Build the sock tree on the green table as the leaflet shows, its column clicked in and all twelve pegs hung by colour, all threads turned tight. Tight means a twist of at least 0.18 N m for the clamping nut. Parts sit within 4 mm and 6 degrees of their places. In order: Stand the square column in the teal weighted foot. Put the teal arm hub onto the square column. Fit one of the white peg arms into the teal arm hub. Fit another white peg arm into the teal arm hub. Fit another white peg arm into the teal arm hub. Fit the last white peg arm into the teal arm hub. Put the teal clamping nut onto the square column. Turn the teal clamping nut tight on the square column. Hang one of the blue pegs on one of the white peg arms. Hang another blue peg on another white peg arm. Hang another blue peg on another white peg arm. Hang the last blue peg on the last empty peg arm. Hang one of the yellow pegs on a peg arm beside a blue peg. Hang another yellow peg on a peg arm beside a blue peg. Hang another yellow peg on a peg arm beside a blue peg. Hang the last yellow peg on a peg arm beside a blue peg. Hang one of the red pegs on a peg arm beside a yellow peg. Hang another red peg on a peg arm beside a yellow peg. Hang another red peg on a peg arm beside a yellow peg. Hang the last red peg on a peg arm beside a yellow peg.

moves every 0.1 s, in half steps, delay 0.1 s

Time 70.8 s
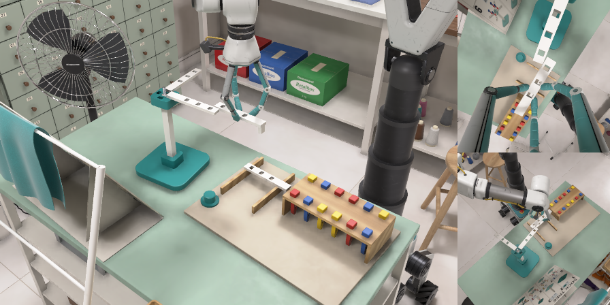C537 R497660505500600499565501576027t500483700i517512700m482512699e496567594

R369416579500488502500
R358438584500488502500
R354458587500488502500
R349478590500488502500
R349492590500488502500e495524540
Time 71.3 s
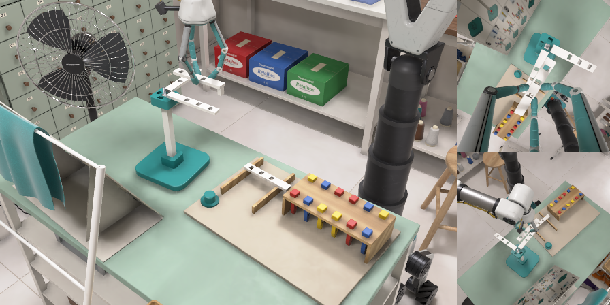C537 R471646520499600498559502581027t500483700i517512700m482512699e496568608

R349506590500490502500e495528530
R351516588500490502500e493530515
R369526579500492502500
R391536567499494504500
R430542545
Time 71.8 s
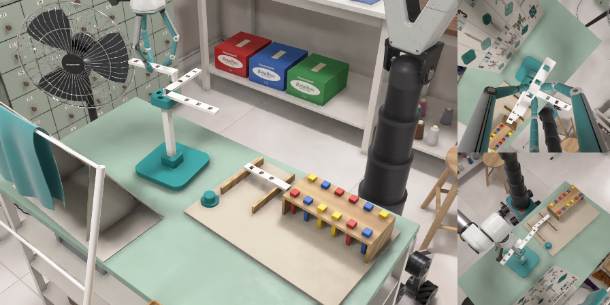C537 R442648536500600497553502585027t500483700i517512700m482512699e494573612

R463542524
R488532508502498502500
R500522502
hold
R504502499500500502500
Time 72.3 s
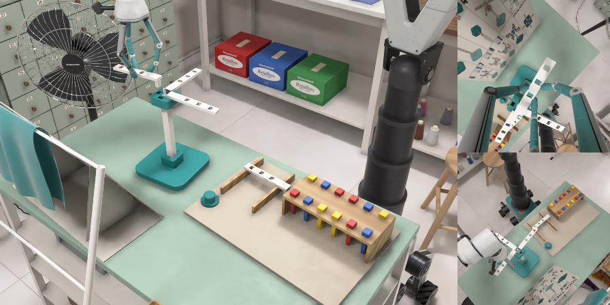C537 R435656541499600498552503586027t500483700i517512700m482512699e494576611

hold
hold
hold
hold
R504498501
hold
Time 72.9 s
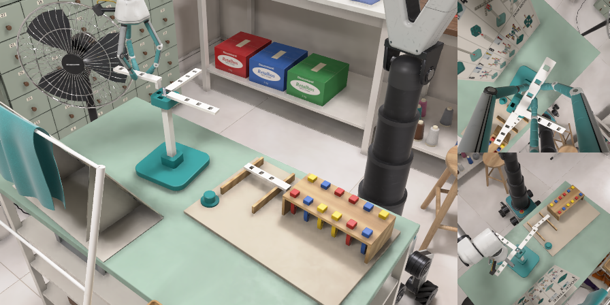C537 R435656541498600497552503585027t500483700i517512700m482512699e494576612

R504504499501500504500
R505508497503500509500
R505512497
R505512497
R504510499
R506508499
